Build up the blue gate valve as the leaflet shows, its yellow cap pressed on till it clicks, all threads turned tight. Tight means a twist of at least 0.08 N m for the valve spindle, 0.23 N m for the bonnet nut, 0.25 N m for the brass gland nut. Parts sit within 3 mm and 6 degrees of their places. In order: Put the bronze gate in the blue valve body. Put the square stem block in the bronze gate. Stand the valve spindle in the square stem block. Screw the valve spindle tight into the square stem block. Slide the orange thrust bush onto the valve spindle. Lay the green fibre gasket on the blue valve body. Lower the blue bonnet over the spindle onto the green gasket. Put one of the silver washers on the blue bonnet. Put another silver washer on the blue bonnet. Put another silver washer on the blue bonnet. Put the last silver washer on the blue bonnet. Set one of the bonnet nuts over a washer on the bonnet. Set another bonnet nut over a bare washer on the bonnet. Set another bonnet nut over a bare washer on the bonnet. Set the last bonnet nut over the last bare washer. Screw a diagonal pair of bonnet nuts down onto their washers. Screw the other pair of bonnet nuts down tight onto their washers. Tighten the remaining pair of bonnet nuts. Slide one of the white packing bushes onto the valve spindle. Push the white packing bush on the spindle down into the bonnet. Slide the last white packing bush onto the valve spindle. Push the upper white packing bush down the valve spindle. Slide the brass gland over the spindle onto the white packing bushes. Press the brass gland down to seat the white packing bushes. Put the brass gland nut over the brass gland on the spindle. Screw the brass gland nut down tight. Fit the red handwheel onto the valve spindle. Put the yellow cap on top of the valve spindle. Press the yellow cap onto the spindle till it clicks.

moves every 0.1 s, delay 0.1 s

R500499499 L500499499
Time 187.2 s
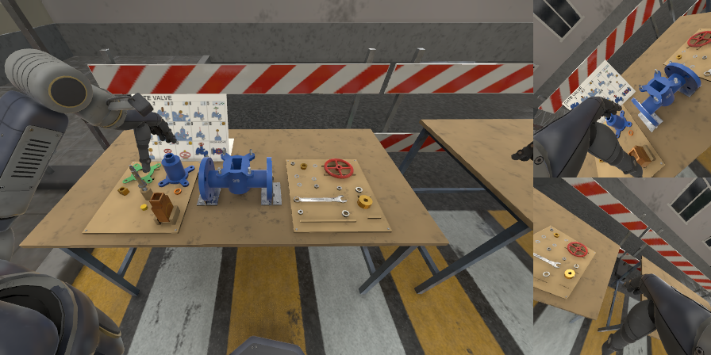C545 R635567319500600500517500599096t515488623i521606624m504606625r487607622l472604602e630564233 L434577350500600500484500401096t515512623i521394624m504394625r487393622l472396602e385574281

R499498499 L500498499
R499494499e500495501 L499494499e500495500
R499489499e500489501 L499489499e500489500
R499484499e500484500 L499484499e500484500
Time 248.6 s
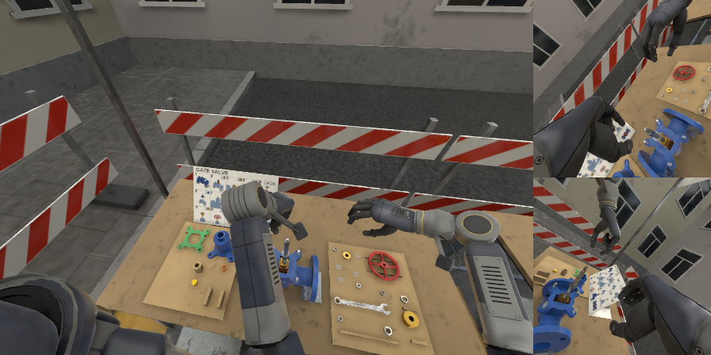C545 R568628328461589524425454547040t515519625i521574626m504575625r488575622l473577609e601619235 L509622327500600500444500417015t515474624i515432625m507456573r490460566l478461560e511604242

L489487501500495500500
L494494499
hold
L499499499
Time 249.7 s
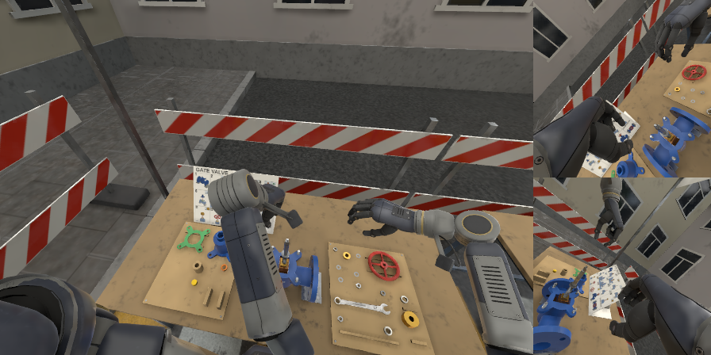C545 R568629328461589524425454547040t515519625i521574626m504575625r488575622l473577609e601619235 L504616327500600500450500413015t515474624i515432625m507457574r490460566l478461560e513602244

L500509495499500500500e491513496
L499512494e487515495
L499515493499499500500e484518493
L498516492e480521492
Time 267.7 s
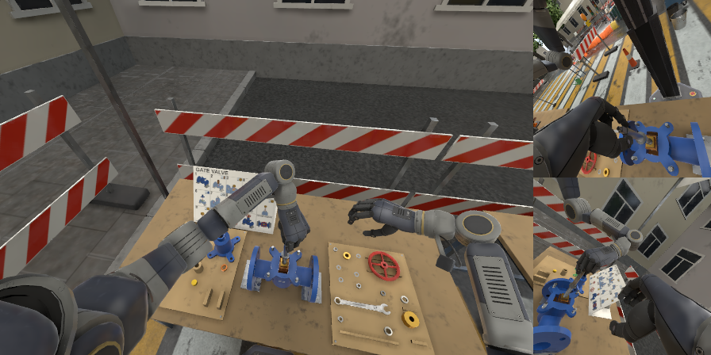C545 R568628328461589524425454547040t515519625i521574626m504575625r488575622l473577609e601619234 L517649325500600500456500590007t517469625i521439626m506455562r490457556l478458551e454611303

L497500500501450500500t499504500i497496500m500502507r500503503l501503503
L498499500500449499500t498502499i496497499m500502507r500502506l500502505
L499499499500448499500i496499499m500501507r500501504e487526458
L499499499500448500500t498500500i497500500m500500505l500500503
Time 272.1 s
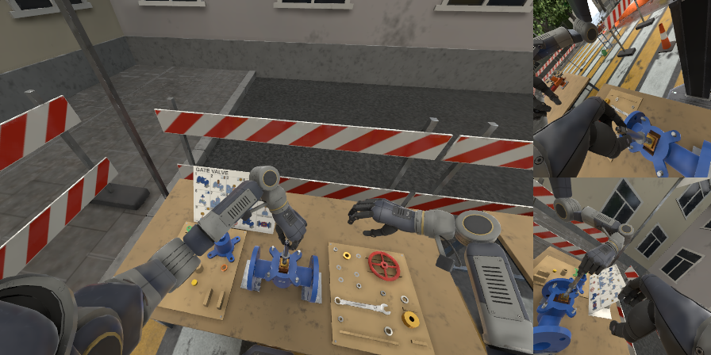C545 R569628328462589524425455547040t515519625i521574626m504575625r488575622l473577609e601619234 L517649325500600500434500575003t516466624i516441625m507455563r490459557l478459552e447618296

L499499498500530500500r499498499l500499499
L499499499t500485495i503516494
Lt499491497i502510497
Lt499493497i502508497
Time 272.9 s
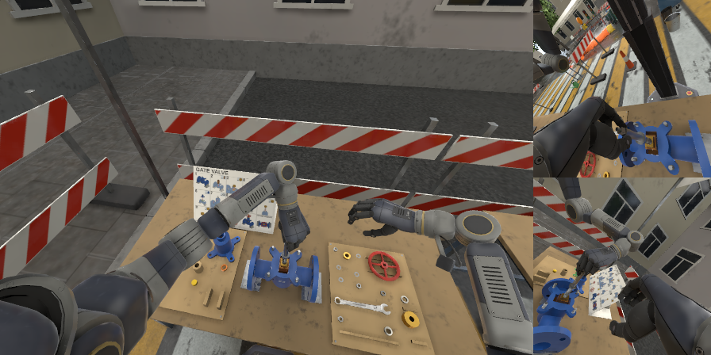C545 R569628328461589524425454547040t515519625i521574626m504575625r488575622l473577609e601619234 L517649325500600500465500594005t515468624i516441625m507455563r490457556l478458551e454610304

Lt500493498i501506498
Lt500498499i500502499
L499499499500498500500t500501500i500499500
L499499499500493500500t500502500i500498500
L499500499500476500500t500503500i500497500
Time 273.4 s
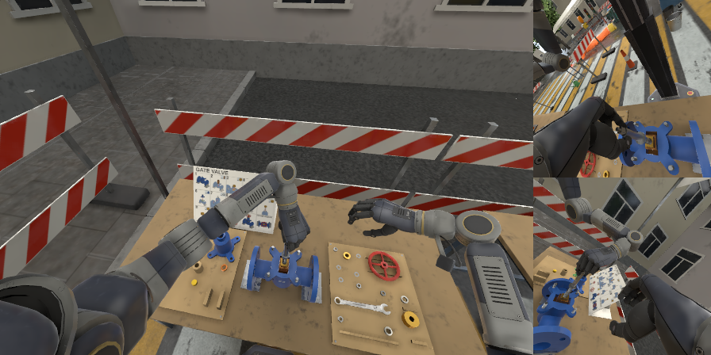C545 R569628328461589524425454547040t515519625i521574626m504575625r488575622l473577609e601619234 L517649325500600500463500593007t515469624i516440625m507455563r490457556l478458551e454610304

L498500499500458500500t500504500i500497500
L497500500501450500500t500503500i499496500m500501503r500502502l500501502
L497499500501448499500r500501504l500501503
L498499499500448499500i500498500m500501507r500502507l501502506e487526457
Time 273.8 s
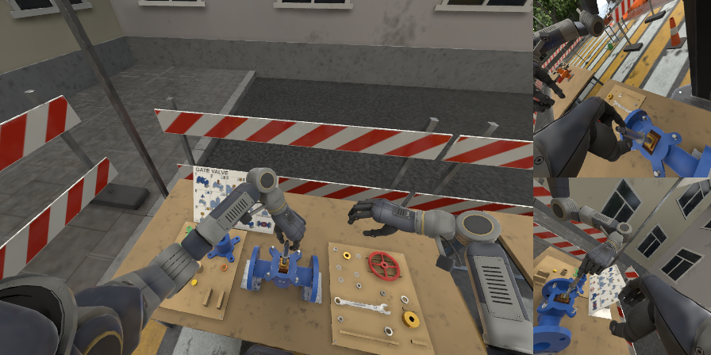C545 R569628328461589524425454547040t515519625i521574626m504575625r488575622l473577609e601619234 L517649325499600500415499552012t515472624i515436625m507455564r490458557l478459552e446620294

L499499499500448500500i500499500m500500505l501501504
L500500499500449500500i500499500r500500504l500500503
L499500499500449500500m499500502r500500502l500500502
L498499499500448500500m499500502r500500502
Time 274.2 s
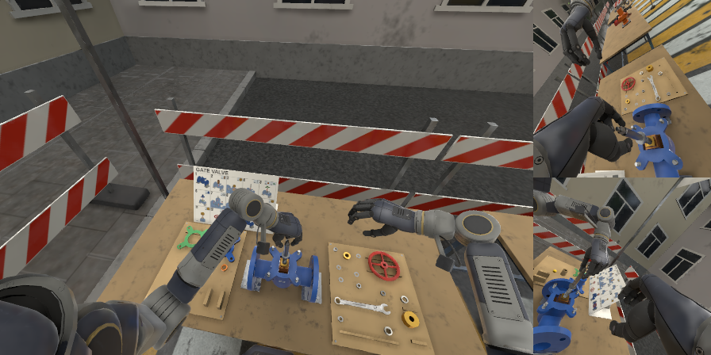C545 R569628328461589524425454547040t515519625i521574626m504575625r488575622l473577609e601619235 L517649326500600500403500476013t515473624i515434625m507456570r490459563l478460557e444630274

L498499499500448500500m500500502
L499500498500448501500m500500502r500500502l501500501
L499501498500449501500m500500502
L499501499500449501500m500500502r500501501
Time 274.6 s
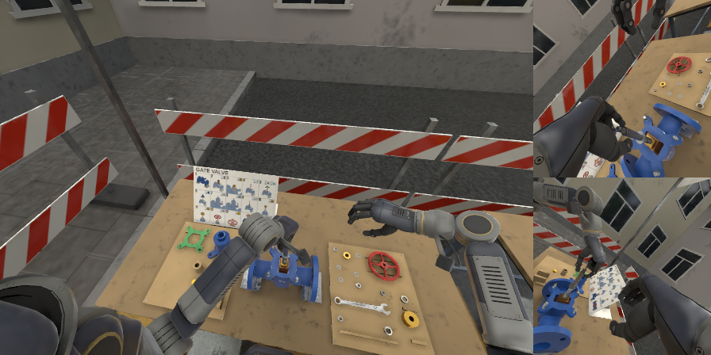C545 R569628328461589524425454547040t515519625i521574626m504575625r488575622l473577609e601619235 L516649326500600499450500413013t515473624i515433625m506456572r490459565l478460558e447634261

L499500499500448501500l500501501
L500500499501448501500m500500501
L500499498501451501500
L500498498500470500500
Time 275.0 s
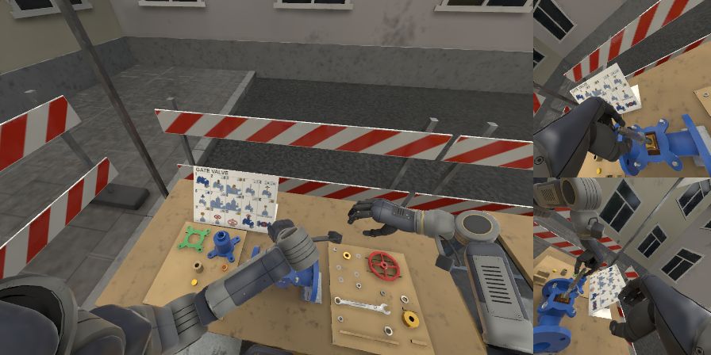C545 R569629328462589524425455547040t515519625i521574626m504575625r488575622l473577609e601619235 L516650326500600500526500403013t515473624i515433625m506456574r490460566l478461560e455632271

L499499498500490500500
hold
hold
hold
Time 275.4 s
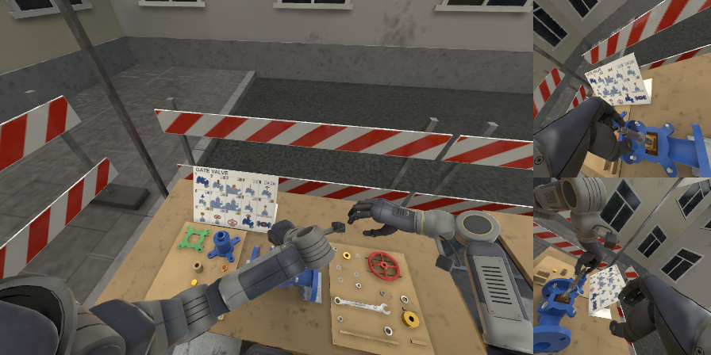C545 R568628328462589524425454547040t515519625i521574626m504575625r488575622l473577609e601619235 L516649325500600501543500410013t515473624i515433625m506456574r490460566l478461560e460630275

hold
hold
hold
L499499499t500497500i500504500
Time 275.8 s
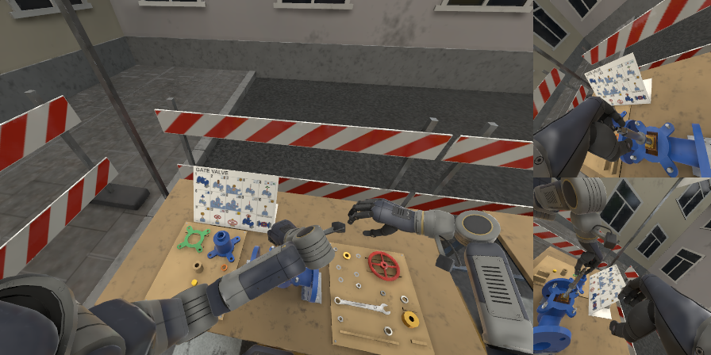C545 R569629328461589524425454547040t515519625i521574626m504575625r488575622l473577609e601619235 L516649325500600500542500409013t515473624i515433625m506456574r490460566l478461560e460630275

L499499500t500496500i500505500
Lt500496500i500505500
Lt500496500i501505500
Li501505500
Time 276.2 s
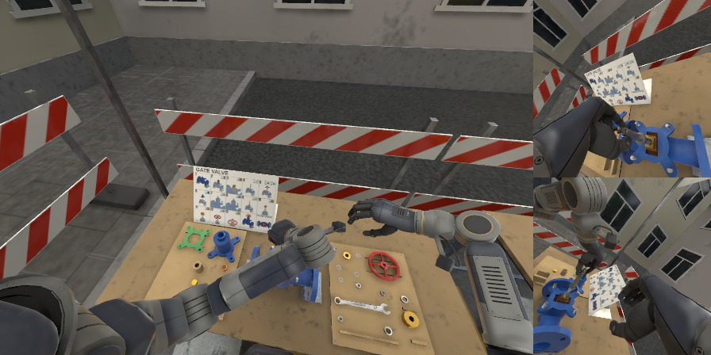C545 R569628328461589524425454547040t515519625i521574626m504575625r488575622l473577609e601619235 L516649325500600500542500409007t515469624i515438625m506456574r490460566l478461560e460630275

L499499499500504500500t500502500i501505500
L499500499499523500500t500496499i500504499e483505492
L498501500499542500500t501488496i501510496m500500498r500499498l501499498
L498500499500550500500t502480493i503516493m500500497r500500497
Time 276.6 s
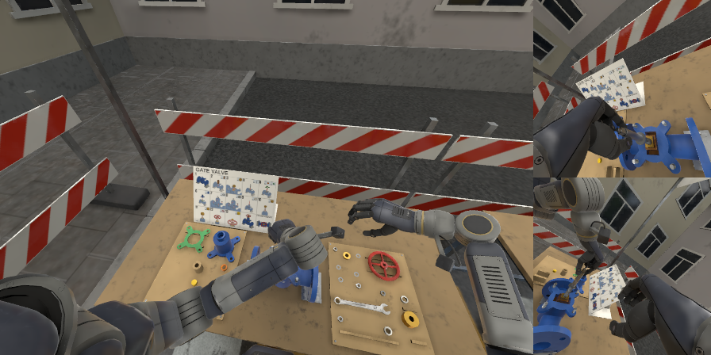C545 R568629328461589524425454547040t515519625i521574626m504575625r488575622l473577609e600619235 L516649326500600499519499402005t515469624i516441626m506456574r490460566l478461560e457631274

L499500499500552499500t501480493i503517493m500500497l501499497
L500499499500552499500i503518493m500500497r500500497
L500499500501553499500m500500497r500500497l501500498
L500499500501553500500m500500497r500500497l500500498
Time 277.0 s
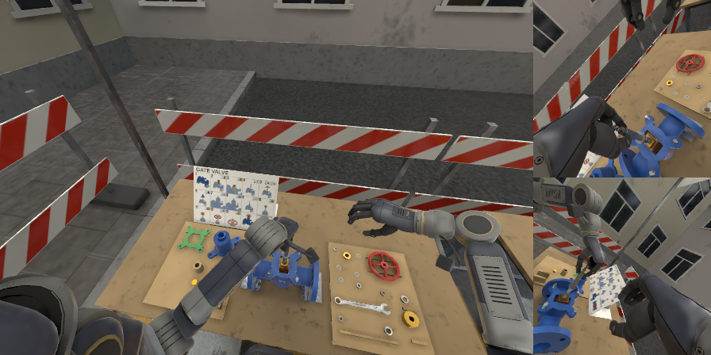C545 R569628328461589524425454547040t515519625i521574626m504575625r488575622l473577609e601619235 L517650326500600499444499417003t516467624i516442625m506456570r490460562l479460556e448634262

L500499500501553500500m500500497r500500497l500500498
L499500500500553499500e489489538
L499500499499553499500m500500497r500499497l500499498
L499499498500553500500
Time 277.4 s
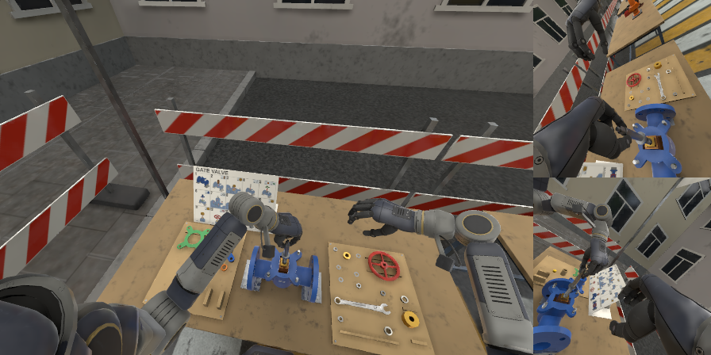C545 R569628328461589524425454547040t515519625i521574626m504575625r488575622l473577609e601619235 L517650326500600500401500484003t516467624i516442625m507456567r490460559l479460554e444631271

L500499498500553500500
L500500498500553501500m500500497r500499498l500499498
L500500498500553501500
L499499498499553500500
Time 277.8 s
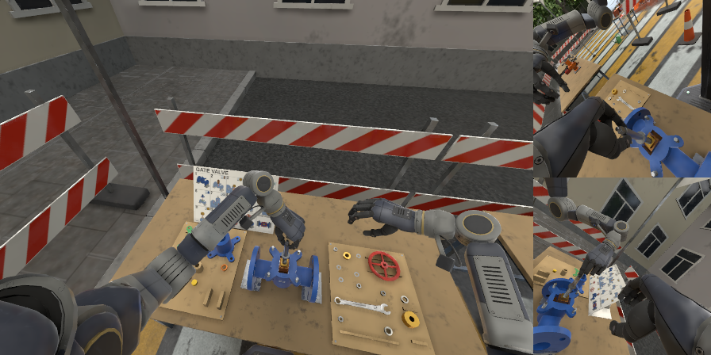C545 R569628328462589524425455547040t515519625i521574626m504575625r488575622l473577609e601619234 L517650325500600501420499560003t516467624i516442625m507456564r490459557l478459552e444621292

L499499498499549500500m500499499r500498499
L499499499500530500500
Lt500488496i502513495
Lt500490497i502511496
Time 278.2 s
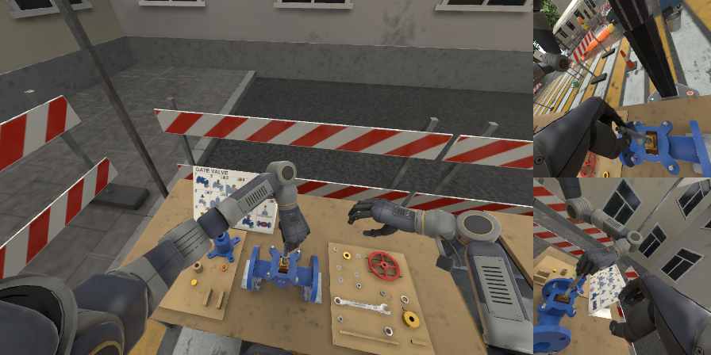C545 R568628328461589524425454547040t515519625i521574626m504575625r488575622l473577609e600619234 L517650325500600500465500594003t516467624i516442625m507455562r490457556l478458551e453609304

Lt499493498i501508497
hold
L499499499t499492498
hold
hold
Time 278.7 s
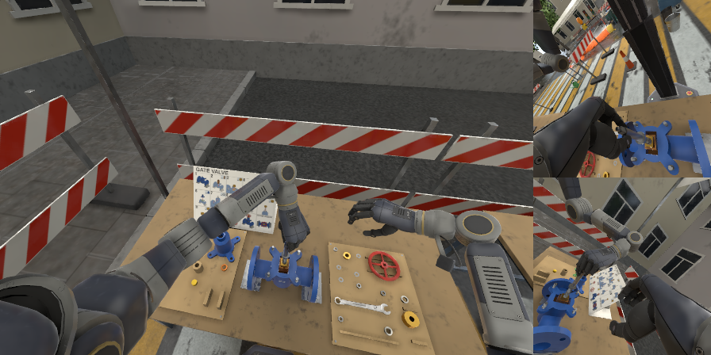C545 R569628328461589524425454547040t515519625i521574626m504575625r488575622l473577609e601619234 L517650325500600500465500594005t516467624i516441625m507455562r490457556l478458551e454609305

Lt500494498i501506498
Lt500498499i500502499
L499499499500498500500t500501500i500499500
L499499499500493500500t500502500i500498500
L498499499500476500500t500503500i500497500
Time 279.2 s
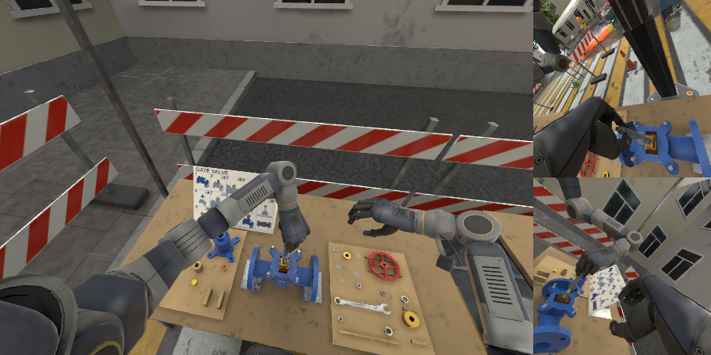C545 R569628328461589524425454547040t515519625i521574626m504575625r488575622l473577609e601619234 L517650325500600500464500593006t516468624i516440625m507455562r490457556l478458551e454610304

L498500499500458500500t500504500i500497500e475524476
L498500500501450500500t500503500i499496500m500500502r500501502l500501501
L498499500501448499500m500500504r500502504l500502504
L498499499500448499500m500501508r500503505l501503504
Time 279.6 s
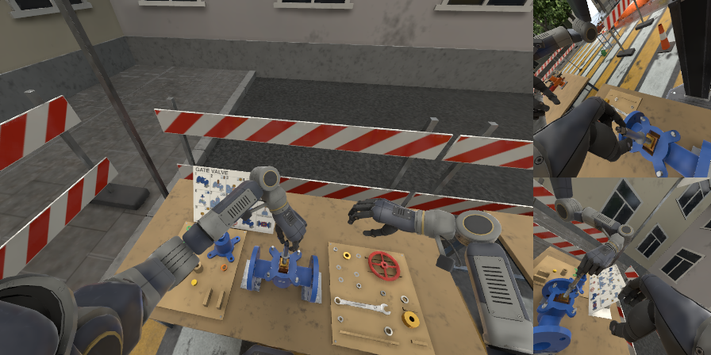C545 R568628328461589524425454547040t515519625i521574626m504575625r488575622l473577609e601619234 L517650325499600500421499561012t515472624i515436625m507455563r490457556l478458551e445619295

L499499499500448500500i500499500m500501504r500501506l501501505
L500499499500448500500m500502505
L499500499500449500500m500501504r500500504l500500503
L498500499500449500500m499500505
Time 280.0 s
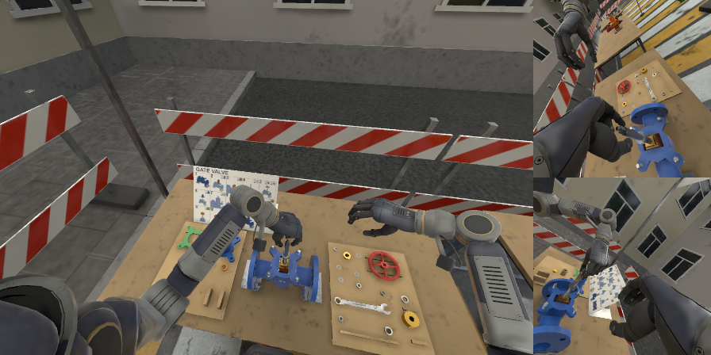C545 R569628328461589524425454547040t515519625i521574626m504575625r488575622l473577609e601619235 L517649326500600500401500485012t515472624i515434625m507456569r490459563l479461557e443630274

L499500499500448501500m499500502l500500502
L499500498500448501500m500499502r500500501
L499500498500449501500
L499500498500449501500
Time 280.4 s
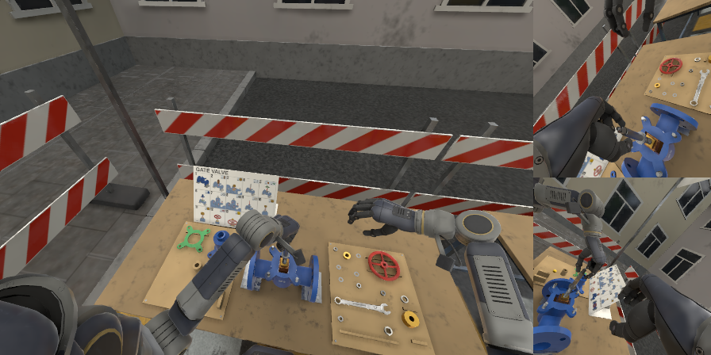C545 R569628328461589524425454547040t515519625i521574626m504575625r488575622l473577609e601619235 L516649326500600499442500419012t515472624i515434625m506457573r490460565l478461559e447634262

L499500499501448501500
L499500499501448501500
L500500498500452501500e529486534
L500499498500470501500
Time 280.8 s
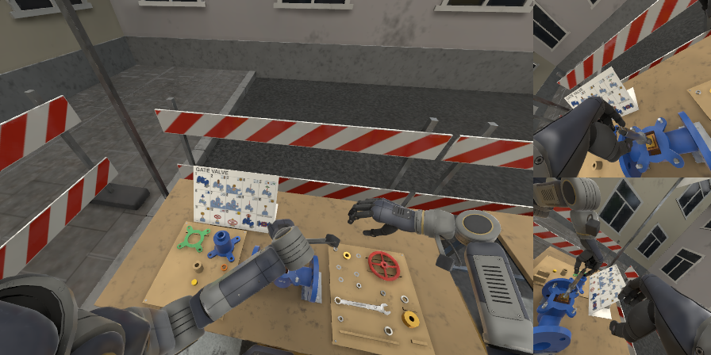C545 R569628328462589524425455547040t515519625i521574626m504575625r488575622l473577609e601619235 L516650326501600500517500401013t515472624i515434625m507456574r490460566l478461559e455632271

hold
hold
L499500498500500500500
hold
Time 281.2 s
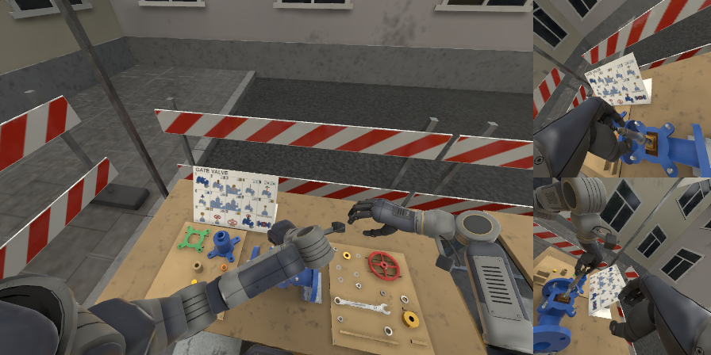C545 R568628328461589524425454547040t515519625i521574626m504575625r488575622l473577609e601619235 L516650325500600500542500409013t515472624i515434625m507456574r490460566l478461559e459629276

hold
hold
hold
L498499499t500497500i500504500
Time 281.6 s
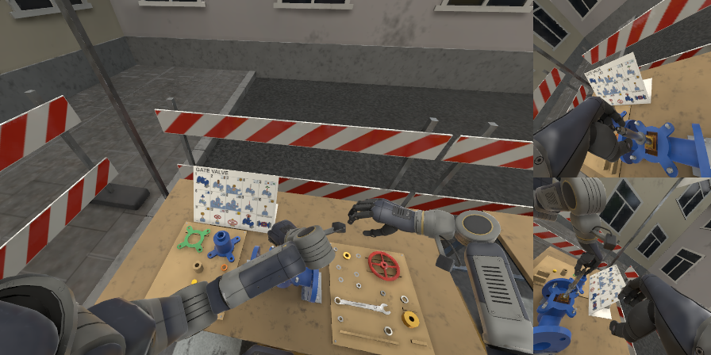C545 R569628328461589524425454547040t515519625i521574626m504575625r488575622l473577609e601619235 L516650325500600500543500410013t515472624i515434625m507456574r490460566l478461559e460629276

hold
Lt499497500i500505500
Lt500497500i501505500
L499500500499501500500i501505500
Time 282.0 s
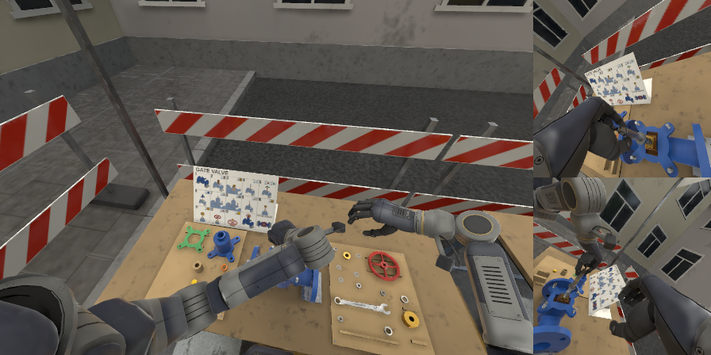C545 R569628328461589524425454547040t515519625i521574626m504575625r488575622l473577609e601619235 L516650325500600500543500410008t515470624i515438625m507456574r490460566l478461559e460629276

L499500500500505500500t500497500i501505500
L499500500500522500500i500504499
L499500499500541500500t501491497i501509496m500500497r500500498l501500498
L499500499500550499500t502484495i503515494r500500497
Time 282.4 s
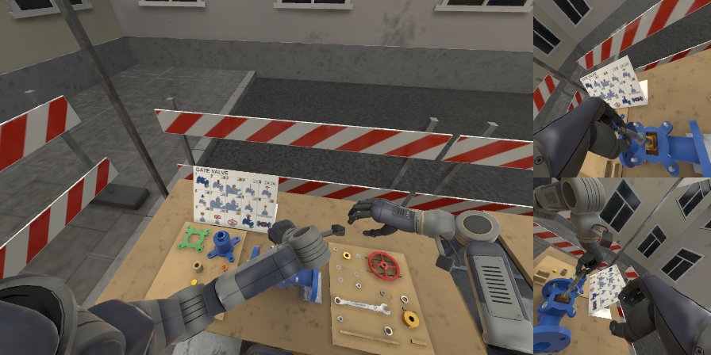C545 R568628328461589524425454547040t515519625i521574626m504575625r488575622l473577609e601619235 L516650326499600500528500404005t515469624i516441626m507456574r490460566l478461559e456630274

L499500499500552499500t501481493i503518492m500500497l501500497
L499499500500553500500m500500497r500500497
L500499500500553500500i503519493m500500497r500500497l501500498
L500499500500553499500i503518493m500500497l500500498e489497511
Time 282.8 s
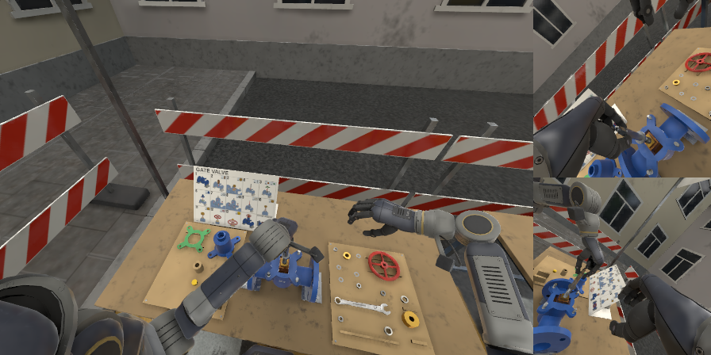C545 R569628328461589524425454547040t515519625i521574626m504575625r488575622l473577609e601619235 L517650326499600499452499412003t516467624i516442625m507456571r490460562l479461556e448634262

L500499500500553499500m500500497r500500497l500500498
L499499500500553499500
L499499499500553499500m500500497r499499497l500499498
L499499498500553500500
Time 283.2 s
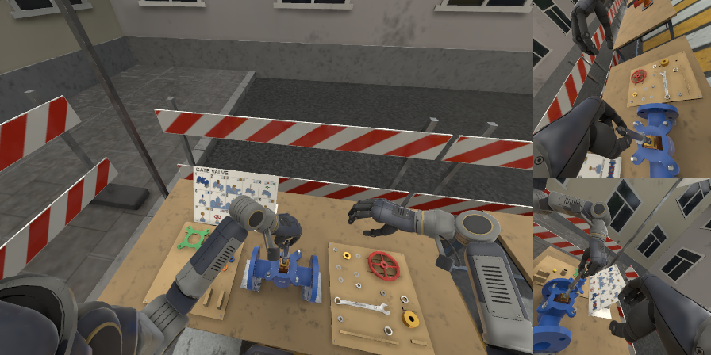C545 R569628328461589524425454547040t515519625i521574626m504575625r488575622l473577609e601619235 L517650326499600500403499474003t516467624i516442625m507456567r491460559l479461554e443631272

L500499498499553500500m500500497l500499498
L500499498499553500500
L499499498500553500500m500499498r500499499l500499499
L499499498500552500500
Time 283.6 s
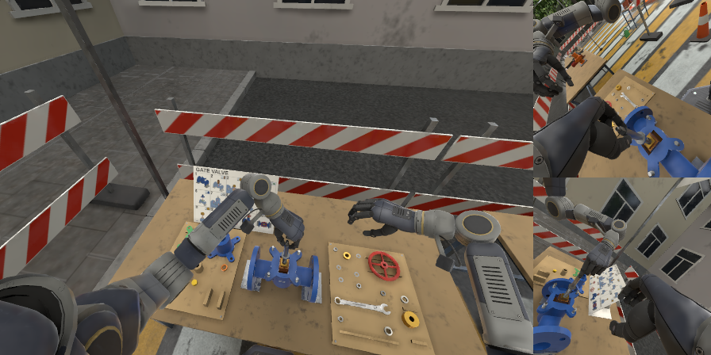C545 R569628328462589524425455547040t515519625i521574626m504575625r488575622l473577609e601619234 L517650325500600500415500552003t516467624i516442625m507456564r490459557l478459552e444621292

L499499499500548500500
L499499499500530500500t499488496i502513495r500499499
L499499499500510500500t499490497i502511496
Lt499493498i502508497r500499499
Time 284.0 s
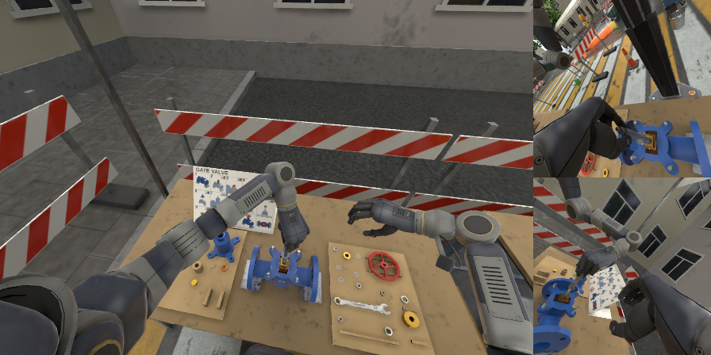C545 R568628328461589524425454547040t515519625i521574626m504575625r488575622l473577609e600619234 L517650325500600500464500593004t516467624i516442625m507455563r490458556l478459551e453609304

L498499499500500500500
hold
Li501508498
hold
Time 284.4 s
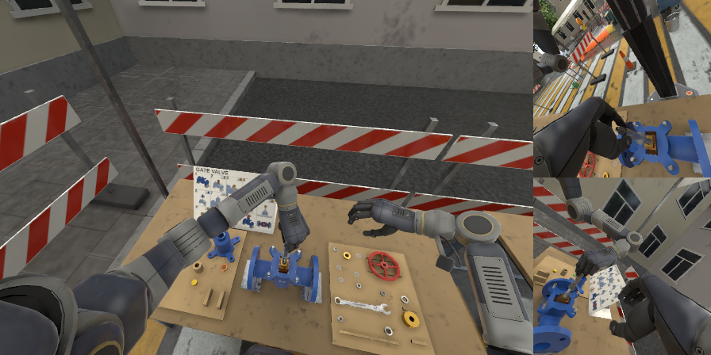C545 R569628328462589524425454547040t515519625i521574626m504575625r488575622l473577609e601619234 L517650325500600500466500594005t515468624i517442625m507455563r490457556l478458551e454609305

hold
Lt500494499i501507498
L498499499500499500500t500498499i500502499
L498499499500498500500t500501500i500499500
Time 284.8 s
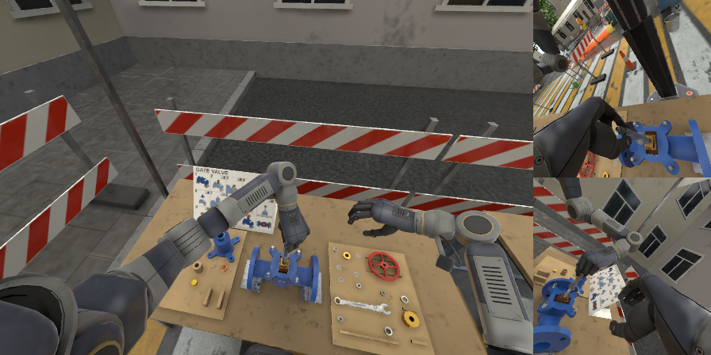C545 R569628328461589524425454547040t515519625i521574626m504575625r488575622l473577609e601619234 L517650325500600500465500594005t515468624i516441626m507455563r490457556l478458551e453609305

L499499499500493500500t500502500i500498500
L499499499501476500500t500503500i500497500e484513489
L498500500501458500500t500504500i500496500
L498500500500450499500t500502500m500500501r500500501
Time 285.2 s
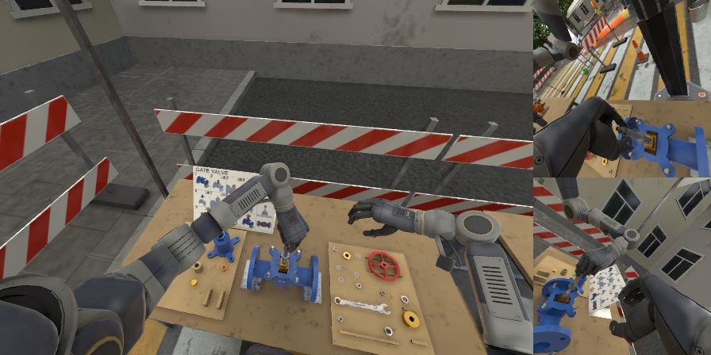C545 R568628328461589524425454547040t515519625i521574626m504575625r488575622l473577609e600619234 L517650325499600500442499581009t515471624i516438626m507455563r490457556l478458551e450612302

L498499499500448499500i499496500m500501505r500501502l500501504
L498499499500448500500m500501506r500502506l500501503
L499499499500448500500m499500506r500501504l501502506
L500500499500448500500t500501501m499500503r500501506l501501504
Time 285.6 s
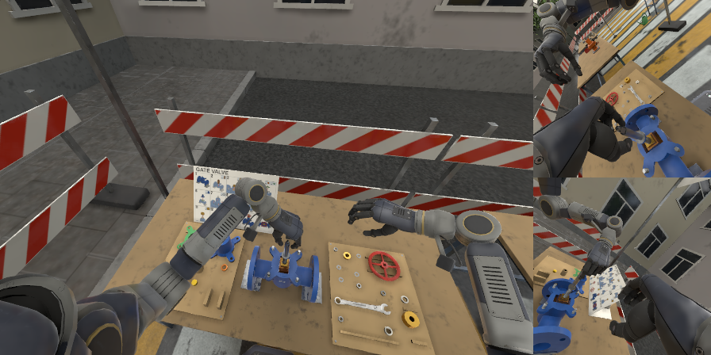C545 R569628328462589524425454547040t515519625i521574626m504575625r488575622l473577609e601619234 L517650326500600500401500515012t515472624i515434626m507456568r490459560l478460554e442625285

L499500499500449500500m500500502r500501505l500500503
L498500499500449501500m500500502l500500502
L498500499500448501500m500500502r500500502
L499500498500448500500m500500502
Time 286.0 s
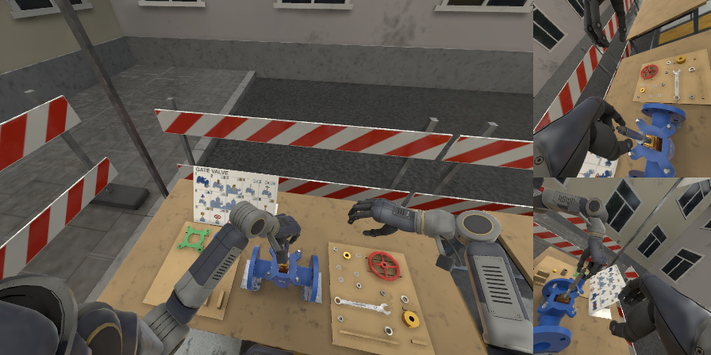C545 R569628328461589524425454547040t515519625i521574626m504575625r488575622l473577609e601619235 L516650326500600499420500439014t515473625i515433626m506456571r490460565l478460559e445633265

L500500498500449501500m500500502l501500501
L499500498500449501500
L499500499501448501500m500500502e516492531
L500500499500448501500
